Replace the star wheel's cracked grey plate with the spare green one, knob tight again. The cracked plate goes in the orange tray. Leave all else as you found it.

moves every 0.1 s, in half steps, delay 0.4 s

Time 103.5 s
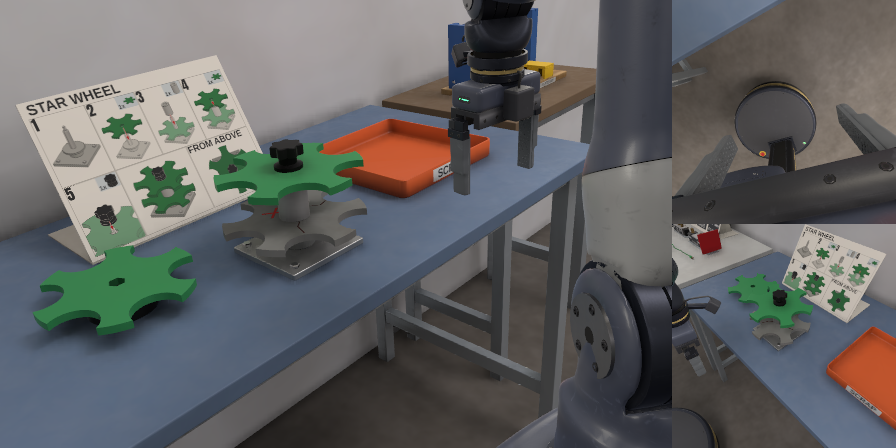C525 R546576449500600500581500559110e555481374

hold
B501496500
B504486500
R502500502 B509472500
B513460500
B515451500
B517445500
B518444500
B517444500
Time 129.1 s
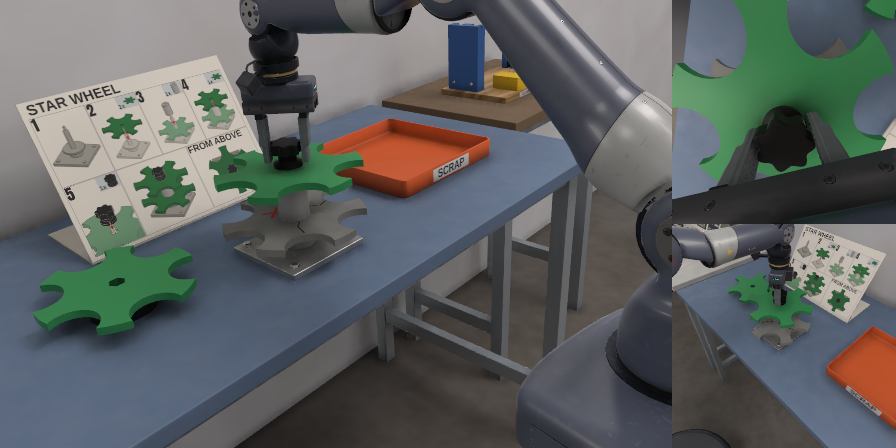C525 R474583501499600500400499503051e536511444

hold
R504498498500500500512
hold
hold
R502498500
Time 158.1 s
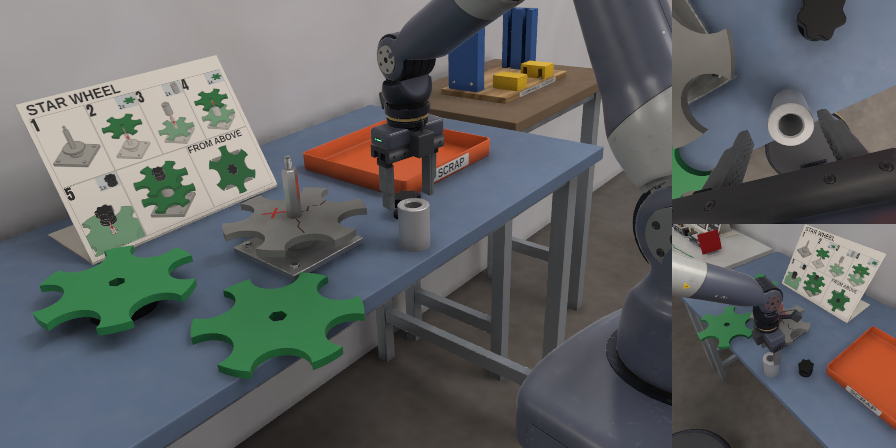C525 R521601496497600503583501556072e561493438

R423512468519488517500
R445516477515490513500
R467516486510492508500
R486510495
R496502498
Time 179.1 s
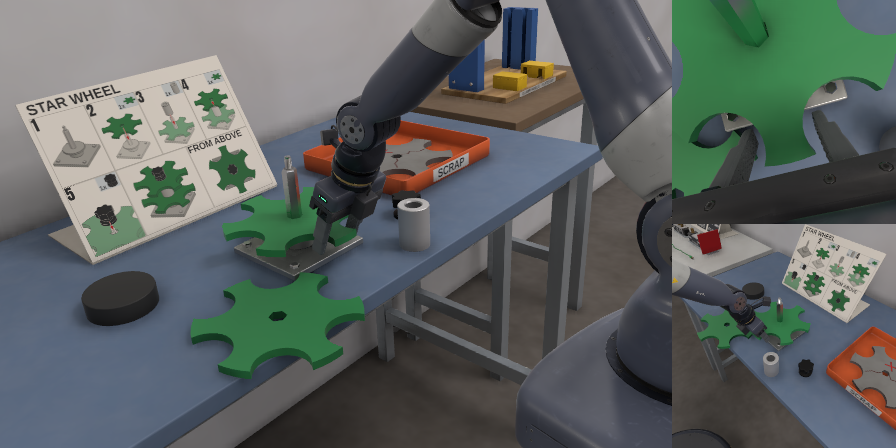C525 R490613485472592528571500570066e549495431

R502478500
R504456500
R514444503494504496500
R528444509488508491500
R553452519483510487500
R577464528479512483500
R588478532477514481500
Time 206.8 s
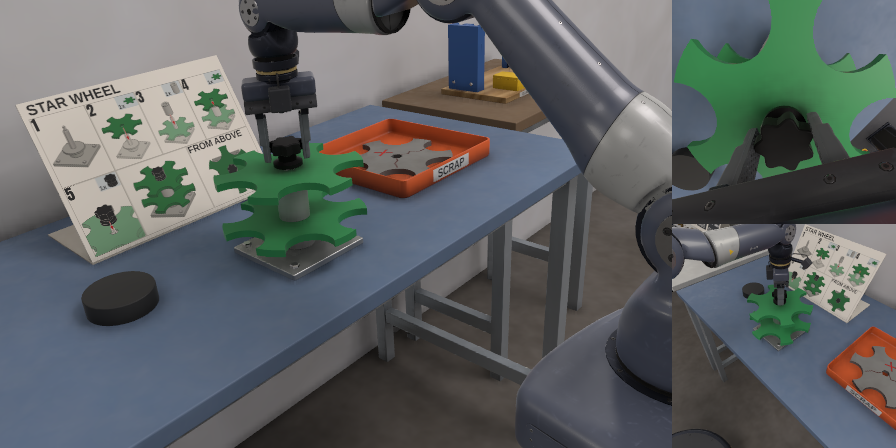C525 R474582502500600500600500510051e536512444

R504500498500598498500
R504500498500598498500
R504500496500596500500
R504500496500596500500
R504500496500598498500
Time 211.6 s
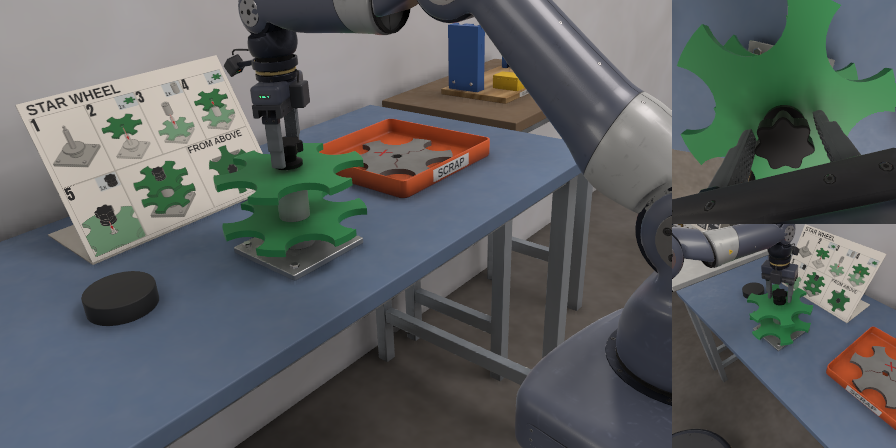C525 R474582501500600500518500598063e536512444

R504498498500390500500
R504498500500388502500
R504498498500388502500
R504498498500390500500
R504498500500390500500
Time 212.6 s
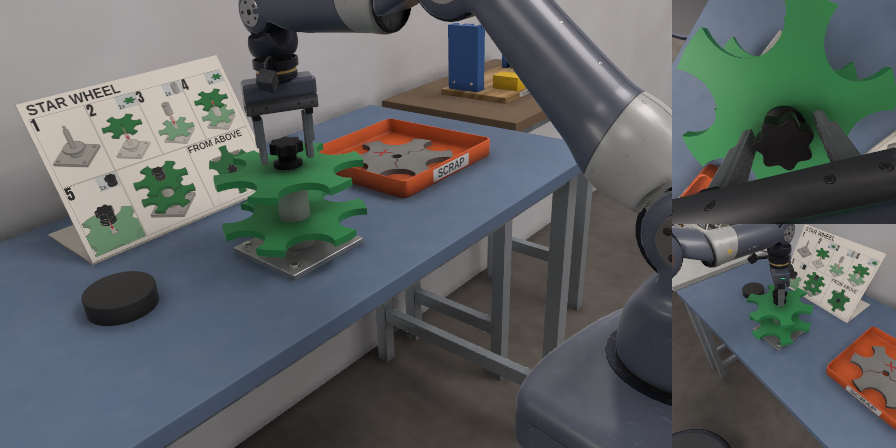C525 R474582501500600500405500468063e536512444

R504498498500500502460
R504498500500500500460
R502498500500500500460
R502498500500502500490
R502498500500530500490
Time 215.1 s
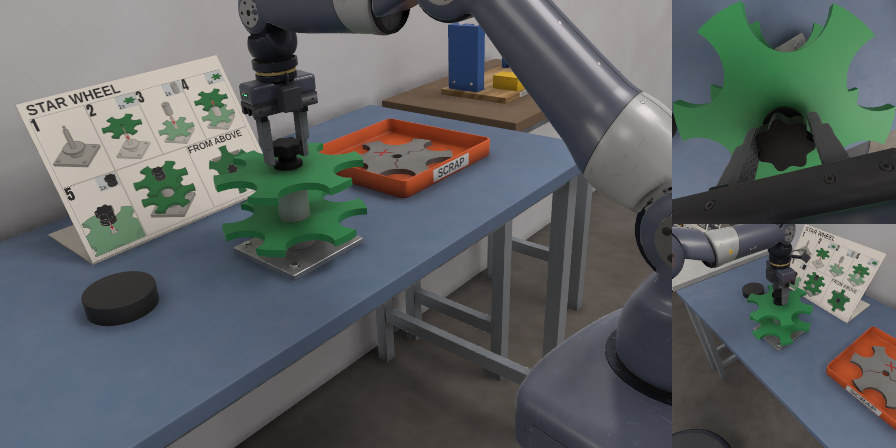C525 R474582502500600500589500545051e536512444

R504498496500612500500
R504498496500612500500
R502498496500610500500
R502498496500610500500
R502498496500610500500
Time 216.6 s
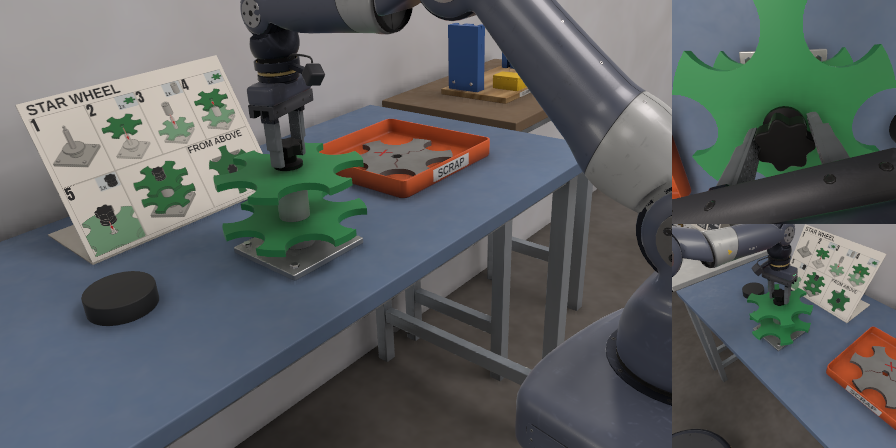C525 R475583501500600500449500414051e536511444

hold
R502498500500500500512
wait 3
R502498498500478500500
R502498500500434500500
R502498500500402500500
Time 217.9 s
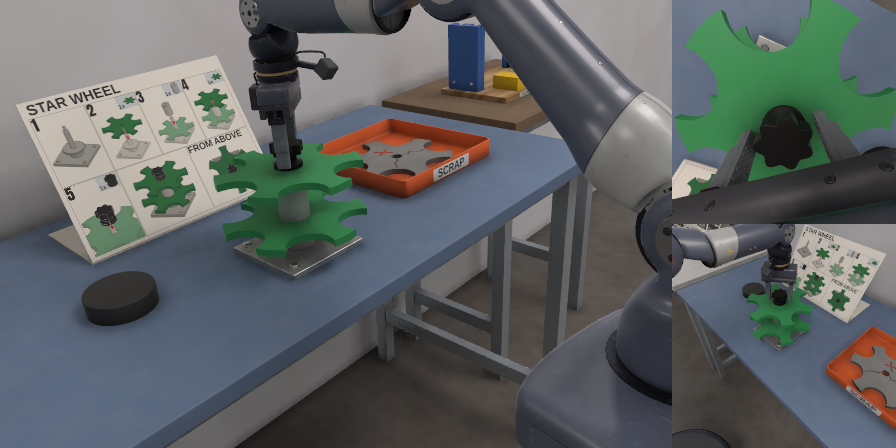C525 R475583501500600500500500400063e536512444

R502498500500388502500
R500498498500388502500
R500498498500388500500
R500498500500388500500
R502498500500388500500
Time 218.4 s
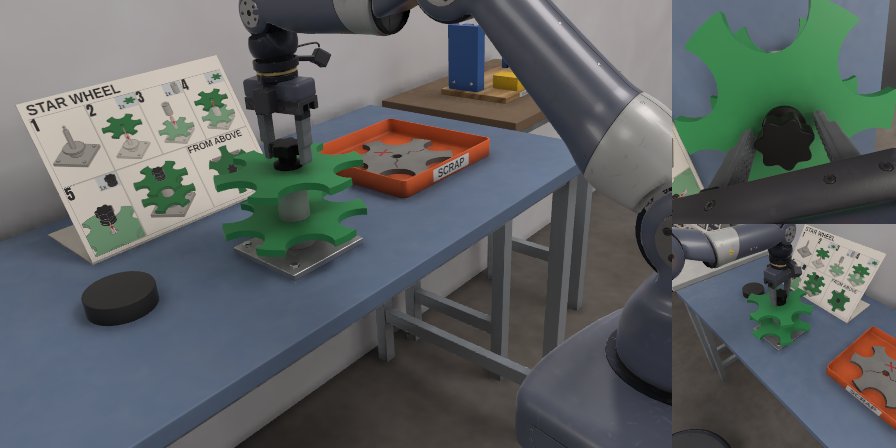C525 R475583502501600500586499449063e536512445

R502498498500390500500
R502498498500390500500
R502498498500388500500
R502498498500390500500
R500498498498390500500
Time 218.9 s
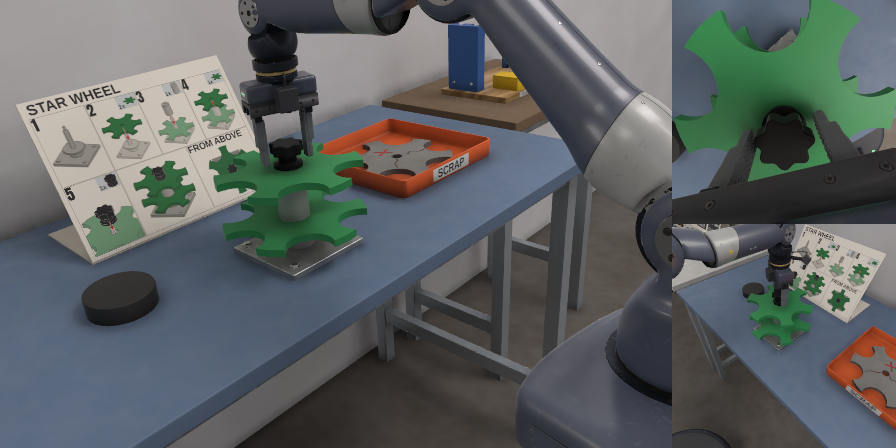C525 R474582502500600500587500549063e536512444

R502498498498390500500
R502500498500390502500
R504498496500390502500
R504498498500390500500
R504498498500390500500
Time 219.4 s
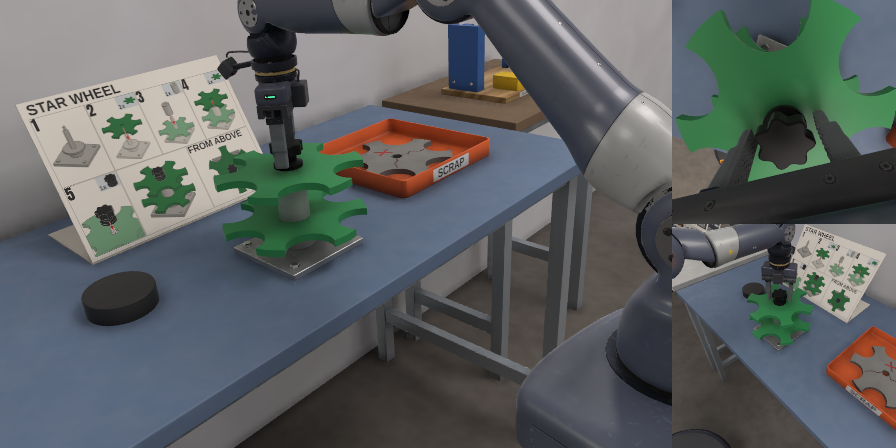C525 R474582501500600500501500600063e536512444

R502498498500388500500
R504498498500388502500
R504498498500388502500
R504498500500388502500
R504498500500390500500
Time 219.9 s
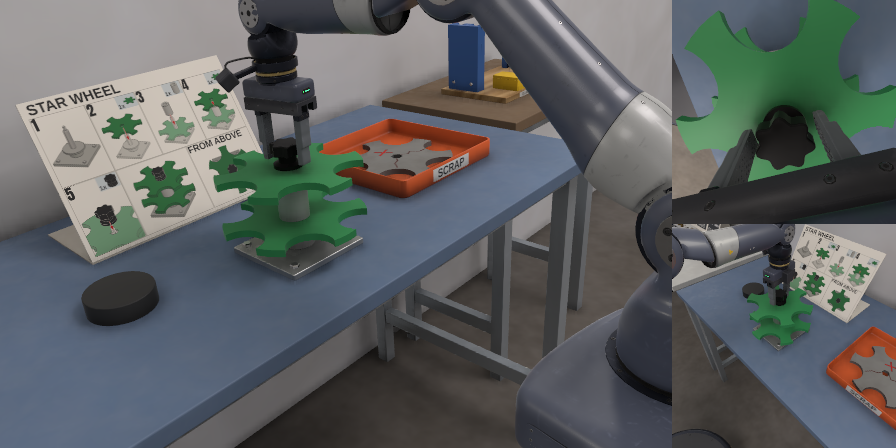C525 R474583501500600499415500552063e536512444

R504498500500410500500
R502498498500452500500
hold
hold
R504498500500502502460
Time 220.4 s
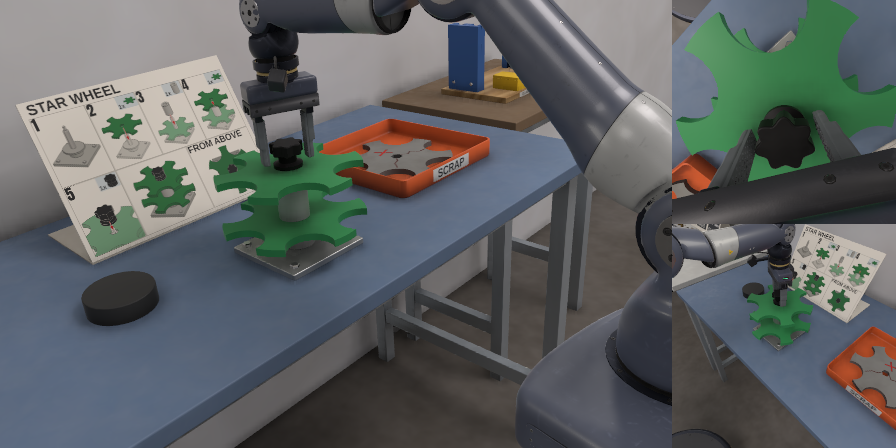C525 R475582501500600499411500454063e536512444

R504498500500500502460
R502498500500500500460
R502498500500500500490
R502498500502522500490
R502498500502564500490
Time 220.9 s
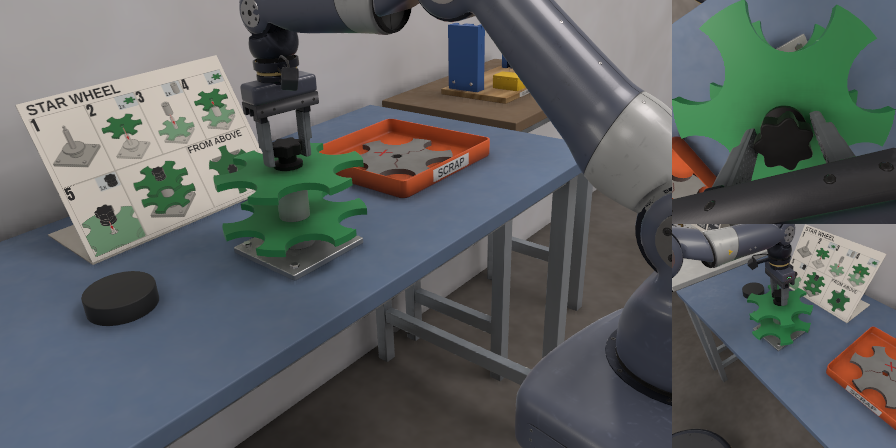C525 R475582501500600499417499444053e536512444

R500498500500598500500
R500498500500610498500
R502498500500612498500
R502498500500612498500
R502498500500612498500
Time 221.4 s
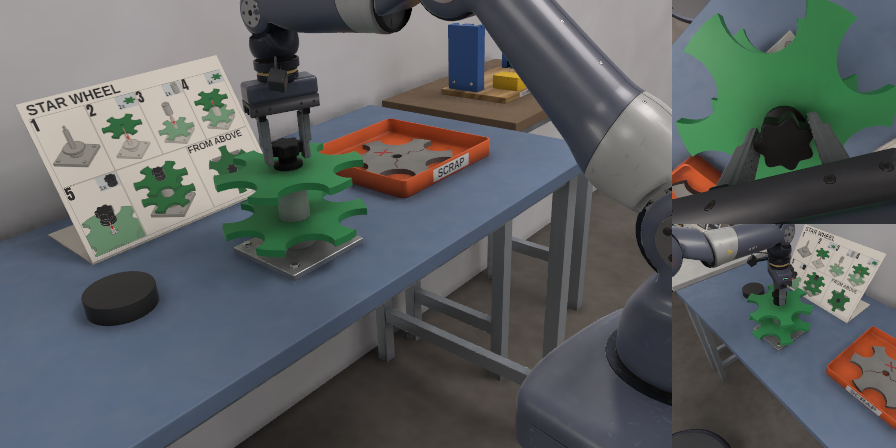C525 R474582501499600499404499472051e536511444

R502498500500610498500
R502498500500612498500
R502498500500612498500
R504498500498610498500
R504498500498612498500
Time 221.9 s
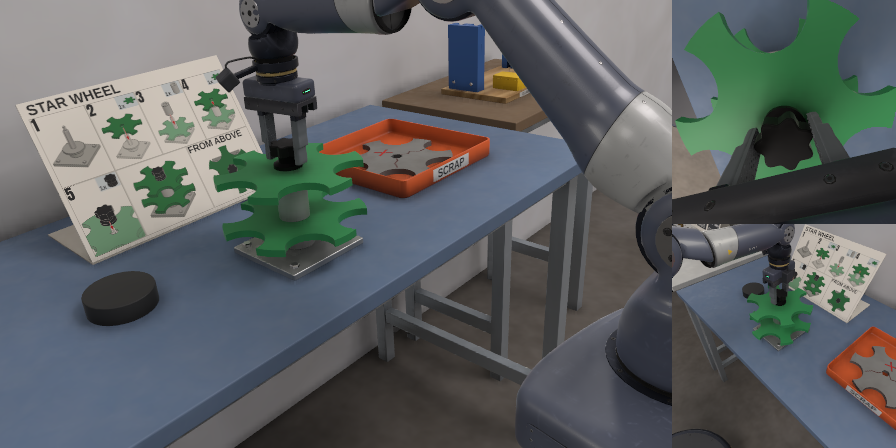C525 R474583501499600500427499569051e536512444

R504498500498612498500
R504498500498612500500
R504498500500612500500
R504498498500612500500
R504498498500610500500
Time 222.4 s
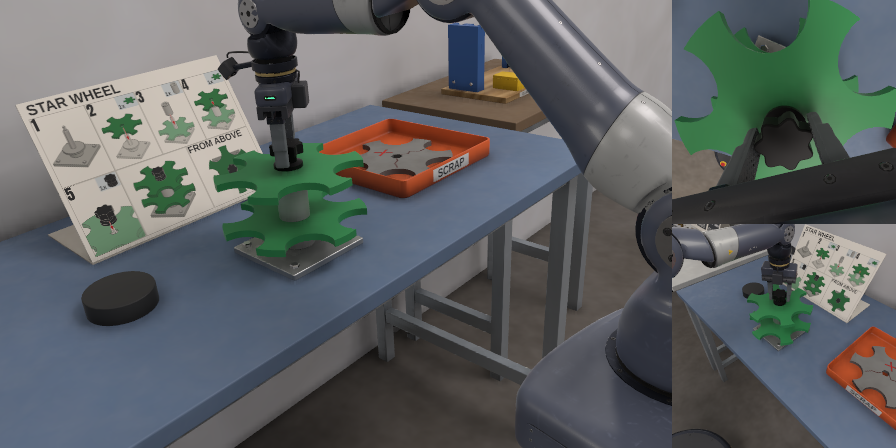C525 R474583501500600501523500597051e536512444

R504498498500610500500
R504498498500610500500
R504498498500612500500
R504498498500612500500
R504498498500610500500
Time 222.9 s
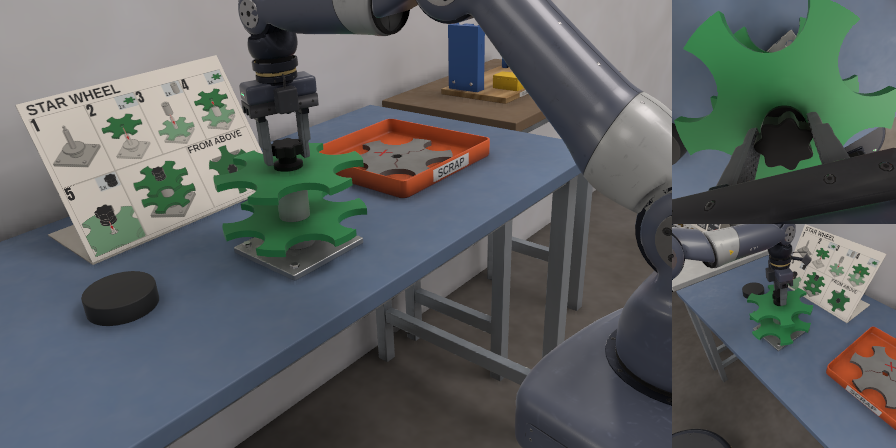C525 R474583502500600500595500530051e536512444

R504498496500610500500
R504498496500612500500
R502498496500612500500
R502498496500612500500
R502498496500610500500
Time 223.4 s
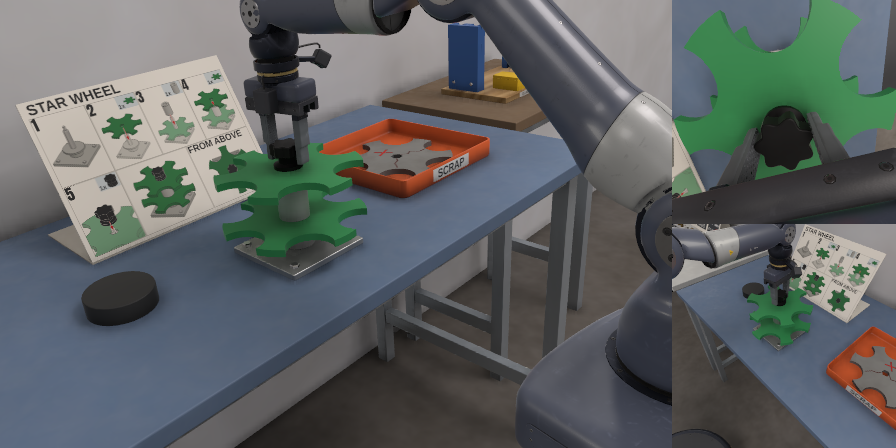C525 R475583502500600500574500433051e536512444

R502498498500612500500
R502498498500590498500
R502498498500546498500
R502498498500514500500
hold
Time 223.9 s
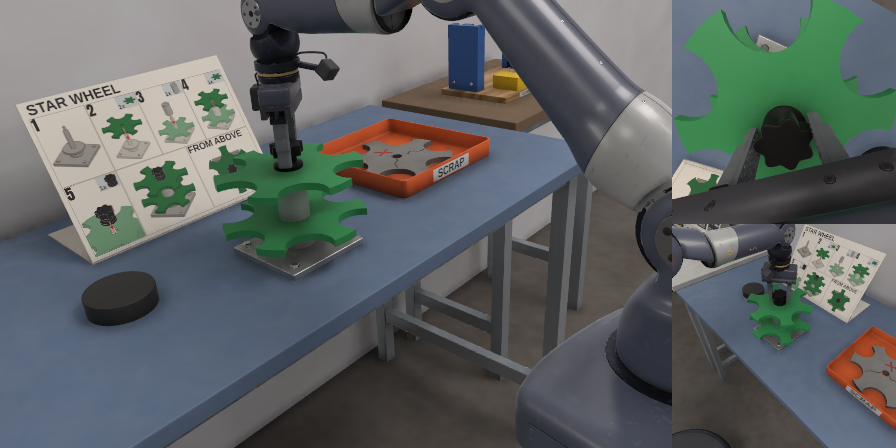C525 R475583501500600500479500402051e536511444

hold
R502498500500500500512
hold
hold
hold
R502498498500478500500
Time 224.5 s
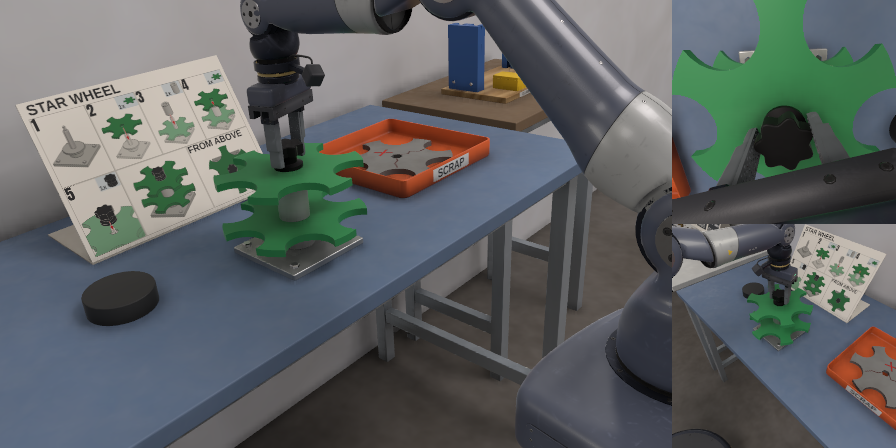C525 R475583501500600500450500414051e536511444

R502498500500434500500
R504498500500402500500
R504498500500392500500
R502498500500390500500
R502498500500388502500
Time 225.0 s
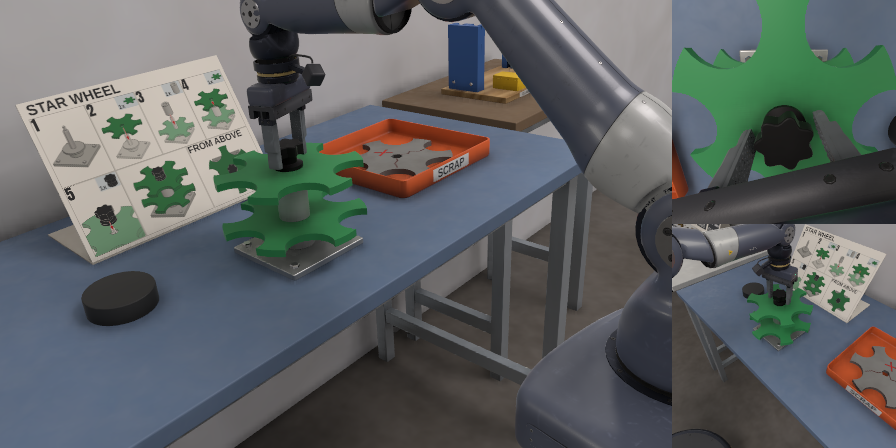C525 R475583501500600500455500411063e536512444

R502500500498390502500
R502498500500388500500
R500498502500388500500
R502498500500390500500
R502498500500390500500
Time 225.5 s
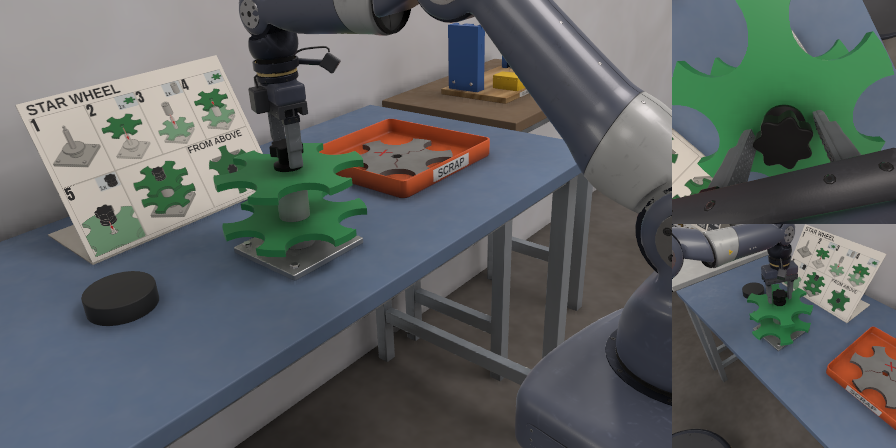C525 R475583501500600500549500413063e536512444

R500498498500390500500
R500498498500388500500
R502498498500388500500
R502498498500390500500
R502498498498388500500
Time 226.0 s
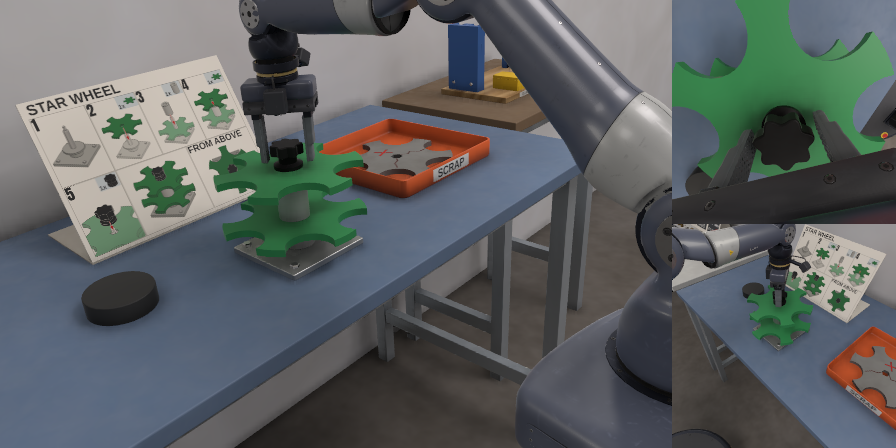C525 R474583502500600500600500499063e536512444

R502498498498390500500
R502498498500390502500
R502498498500388502500
R502498498500388500500
R502500498500388500500
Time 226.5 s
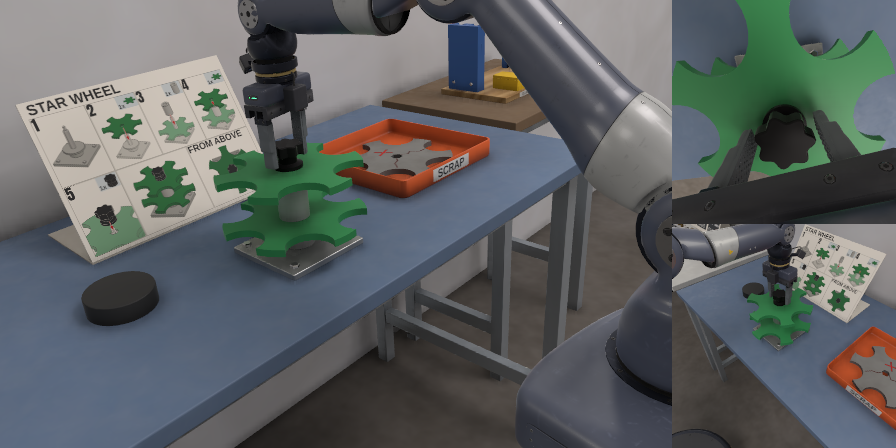C525 R474583501500600500551500586063e536512444

R502498498500390500500
R504498498500388502500
R504498498500388502500
R504498498500390500500
R504498498500390500500
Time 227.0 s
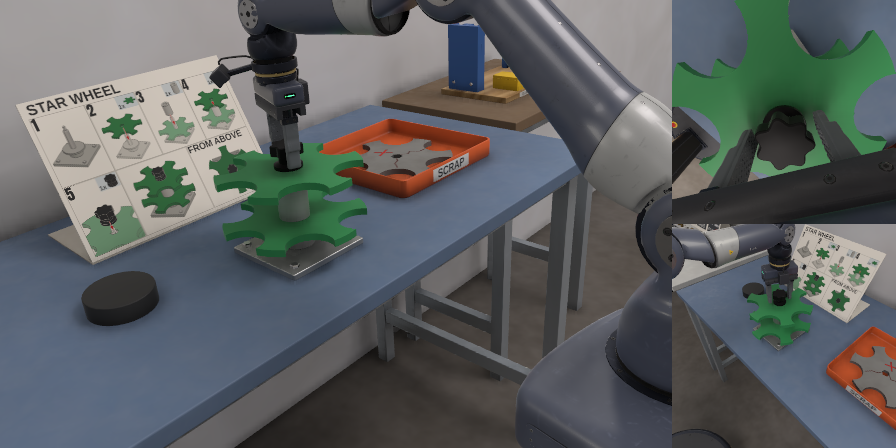C525 R474583501500600500452500588063e536512444

R504498498500390500500
R504498500500388502500
R504498500500408502500
R504498500500454500500
R502498500500488500500
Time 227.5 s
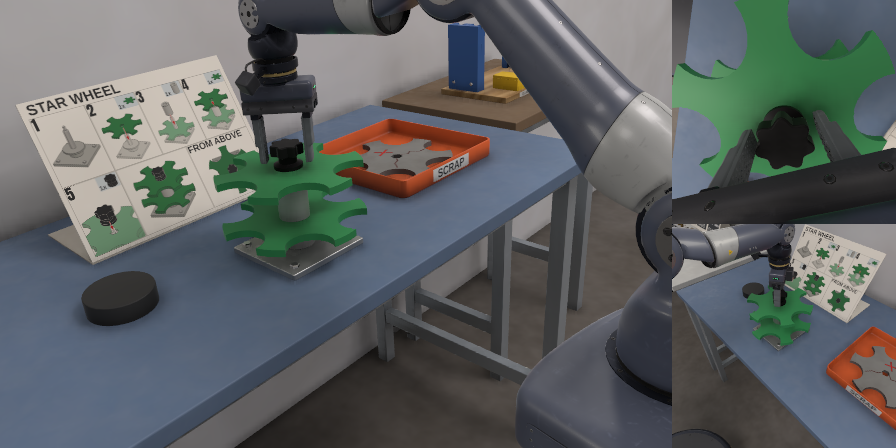C525 R474583501500600499400500503063e536512444

hold
R502498498500500500460
R504498498500500500460
R504498498500500500460
R502498500500500500460
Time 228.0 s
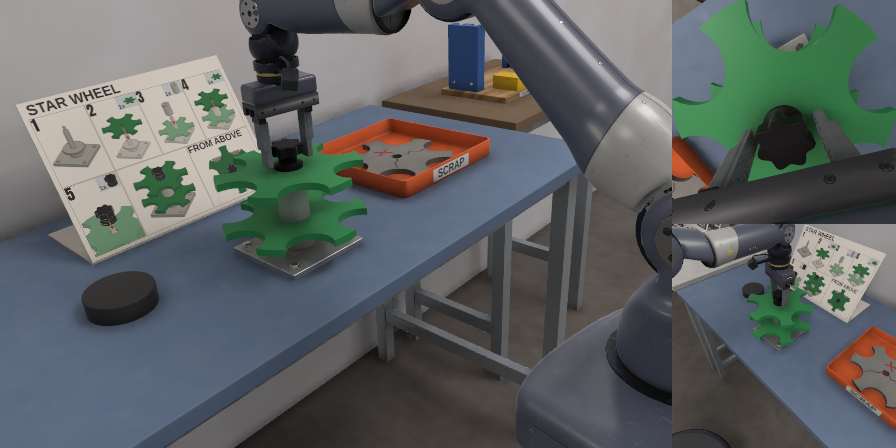C525 R474583501500600499417500444063e536512444

R502498500500500500490
R502498500500500500490
R502498500500520500490
R502498498500562500500
R500498498502596500500
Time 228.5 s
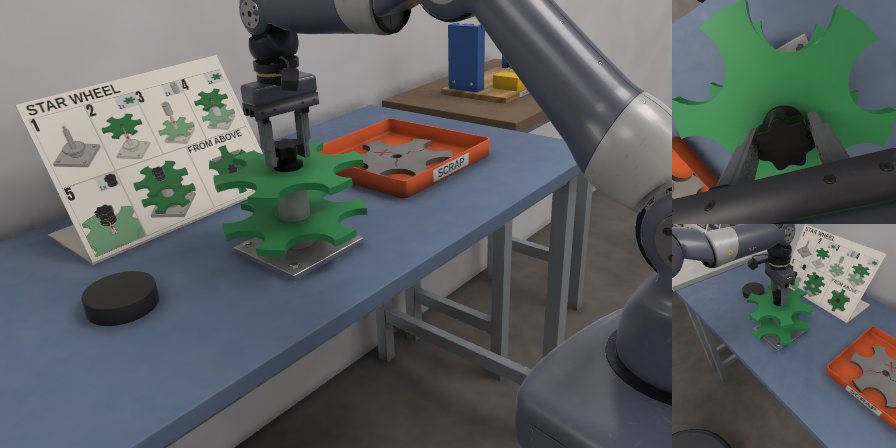C525 R475583501500600499418500443051e536512444

R500498500502608500500
R500498500502608500500
R502498500500606500500
R502498500500606498500
R502498500500608498500
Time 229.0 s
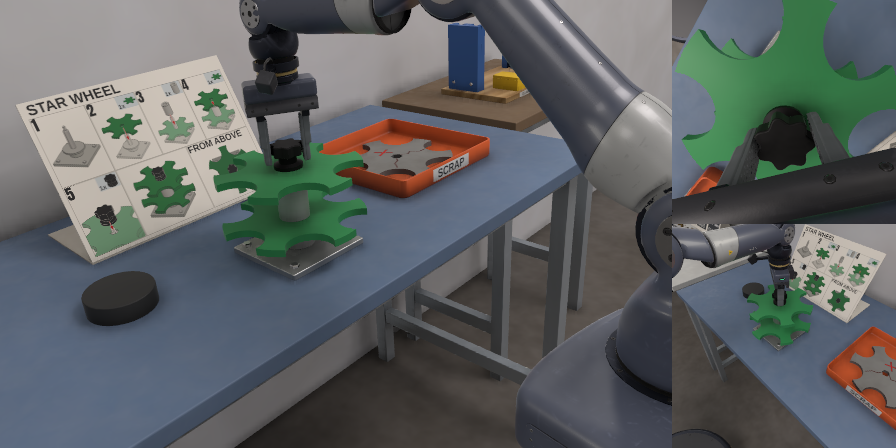C525 R474583501500600499400500491051e536512444

R502498500500608498500
R502498500500608498500
R504498500500608498500
R504498500500608498500
R504498500500608498500
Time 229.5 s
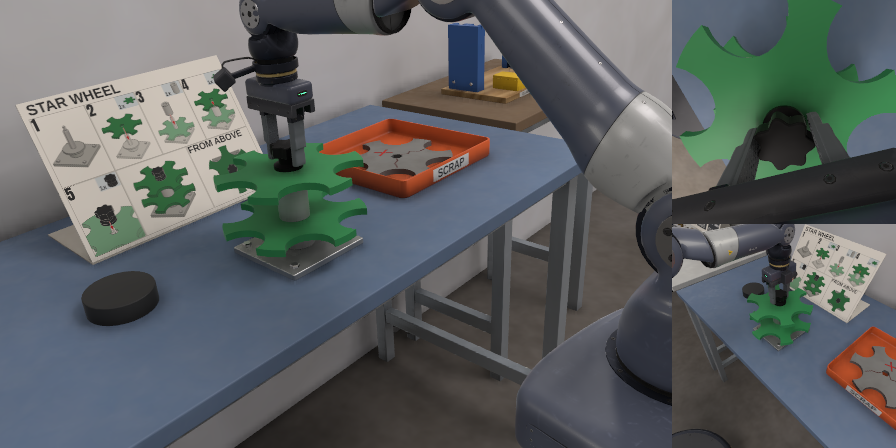C525 R474583501499600500439500579051e536512444

R504498500500606500500
R504498500500608500500
R504498500500608500500
R504498500500606500500
R504498498500606500500
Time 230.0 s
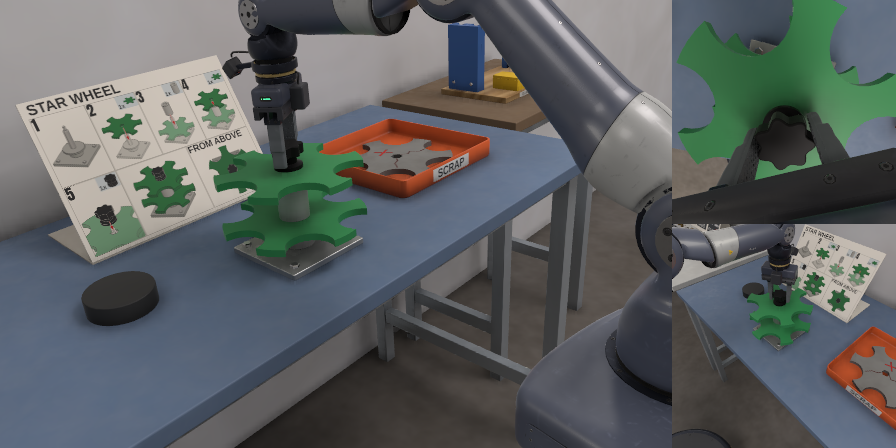C525 R474583501500600500534500594051e536512444

R504498498500608500500
R504498498500608500500
R504498498500608500500
R504498498500608500500
R504498498500606500500
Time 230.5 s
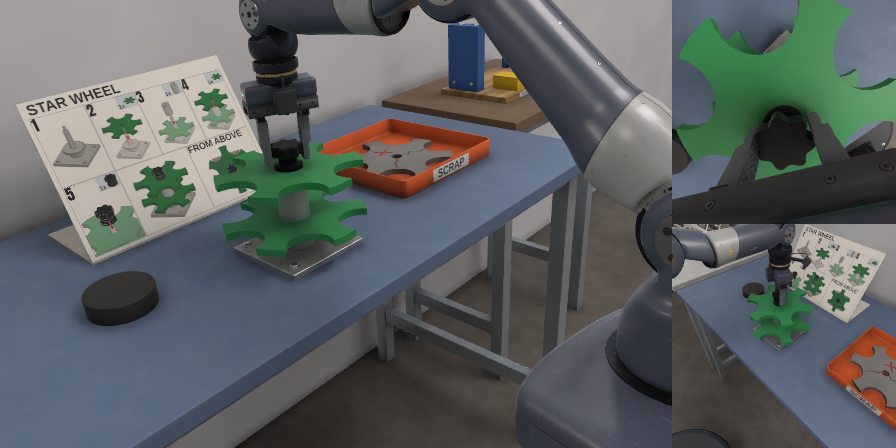C525 R474583502500600500598500521051e536512444

R504498496500608500500
R504498496500596500500
R502498498500576500500
R502498498500560500500
R502498498500554500500
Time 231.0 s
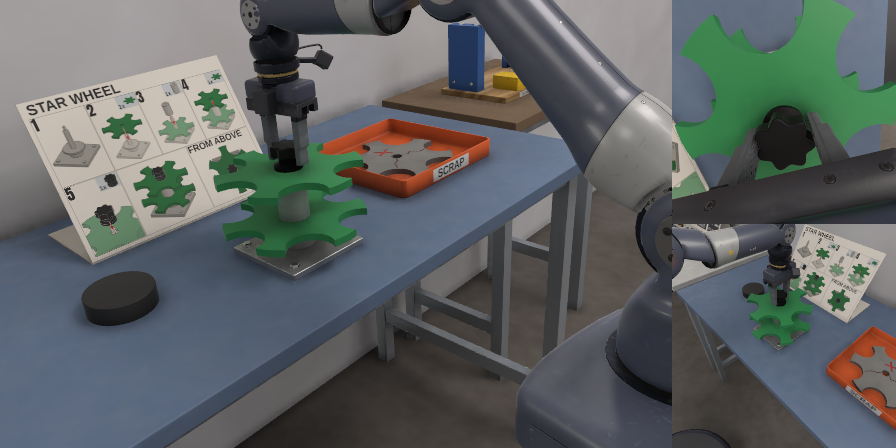C525 R475583502500600500570500429051e536512444

R502498498500552500500
R502498498500554500500
R502498498500546500500
R502498498500524500500
hold
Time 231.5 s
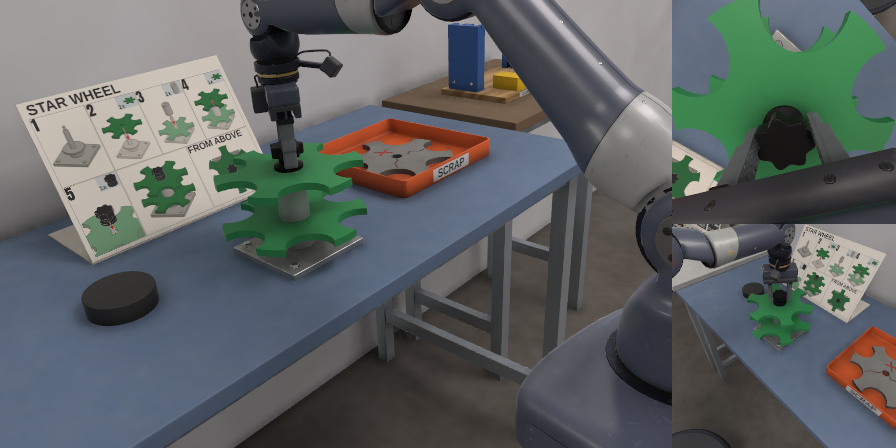C525 R475583501500600500513500401051e536512444

hold
R502498498500506500521
hold
hold
hold
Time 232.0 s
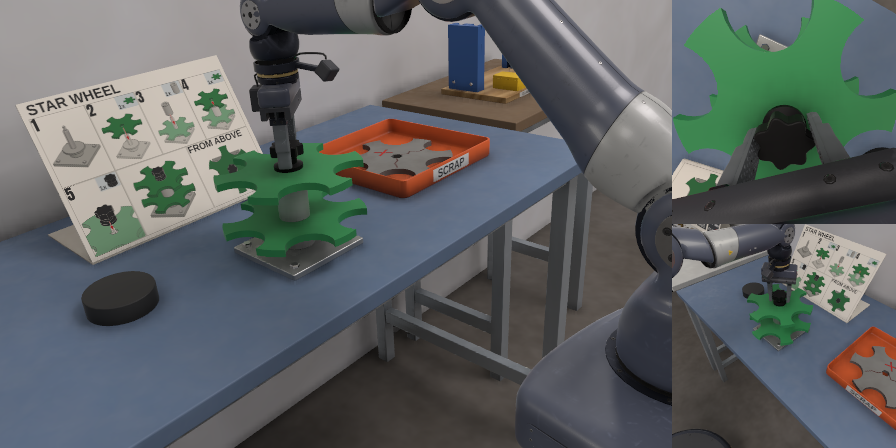C525 R475583501500600500490500400051e536512444

R504498500
hold
R502486500
R502464500
R504446496500496500500
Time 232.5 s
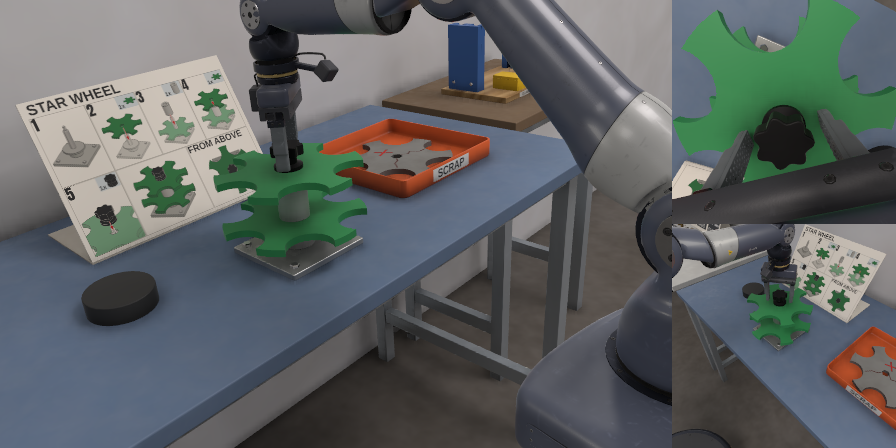C525 R475583501500600500488500401072e536512444

R508440492500488500500
R519446485500480500500
R533454472500472500500
R546464460500466500500
R552472455500462500500
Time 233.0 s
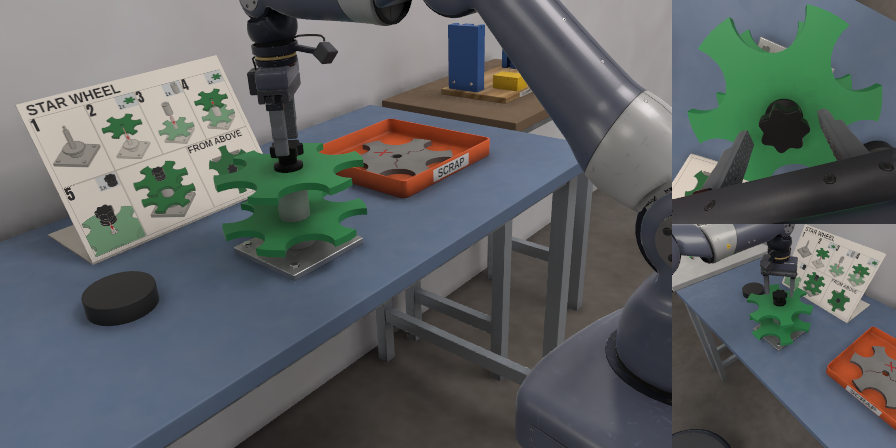C525 R475575501500600500490500401072e537511444

R554480453498462500500
R554486453498464500500
R554490453500464500500
R557492451500462500500
R552496453500464500500
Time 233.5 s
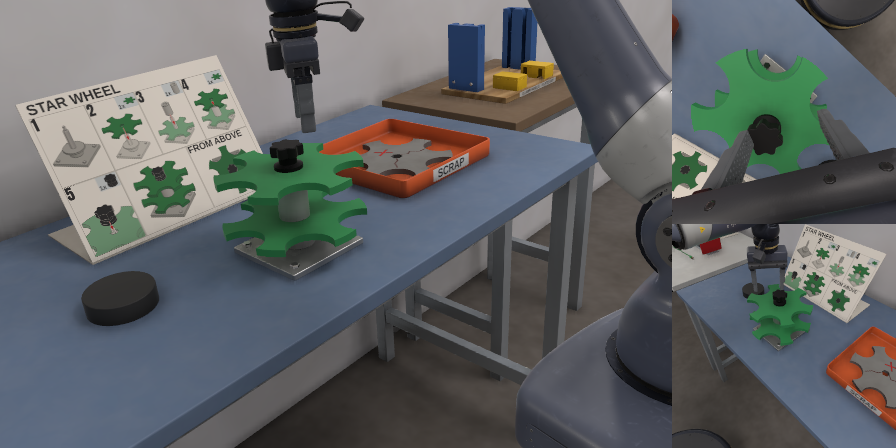C525 R485565491500600500520500402072e546499435

R550500456500468500500
R542504464500472498500
R529508475498480498500
R517510485498488500500
R508506494500494500500
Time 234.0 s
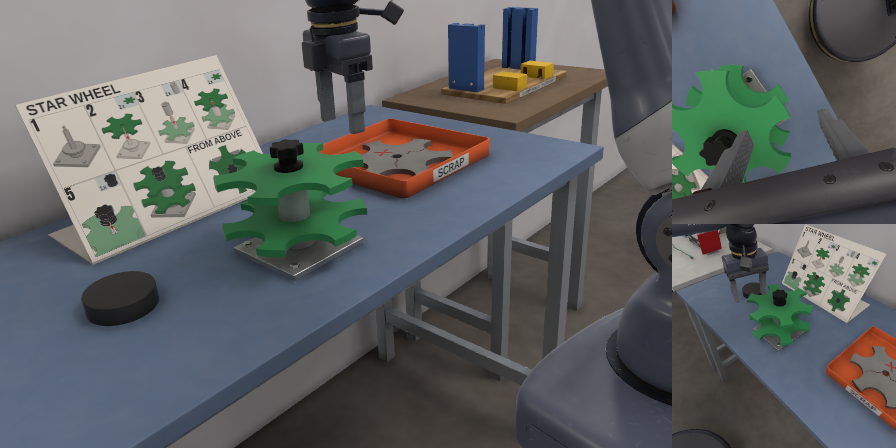C525 R499564479500600500551501414072e559488423

hold
hold
hold
hold
hold
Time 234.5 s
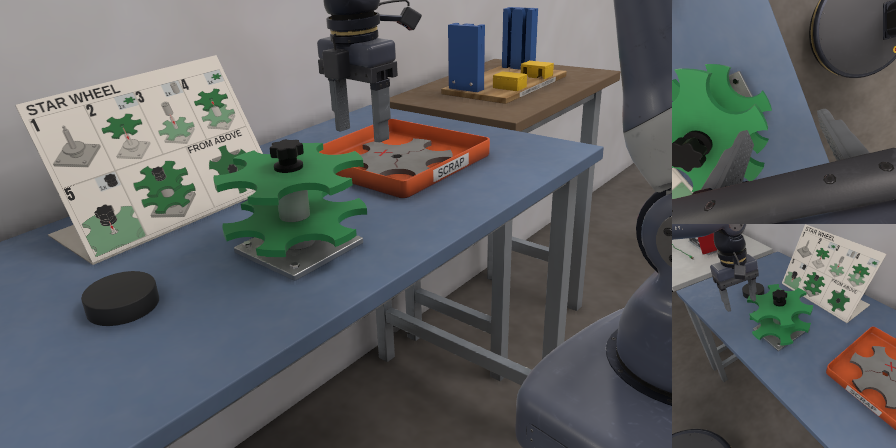C525 R504566474500600500563500422072e564485419

hold
hold
hold
hold
hold
